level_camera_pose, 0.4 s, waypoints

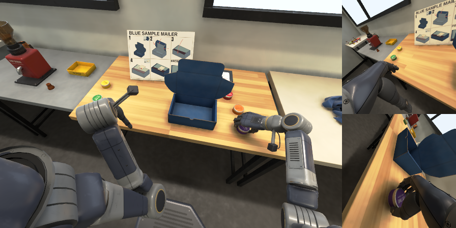R 366 608 384, 16 94 30, -85 -3 53, 49, tips 15 14 124, 21 78 125, 4 78 126, -12 71 122, -27 73 109. L -195 441 337, 17 96 23, 66 6 -75, 96, tips 15 12 123, 21 -106 124, 4 -106 125, -13 -107 122, -28 -104 102. Base. Camera 1429, 0 79 62, 100 0 0
R592652346516594530415497553049t500500500i500500500m500500500r500500500l500500500 L451610334517596523566506425096t500500500i500500500m500500500r500500500l500500500 B500500500

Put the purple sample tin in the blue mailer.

R575631355511594531408497540034t500521497i499487498m500492499
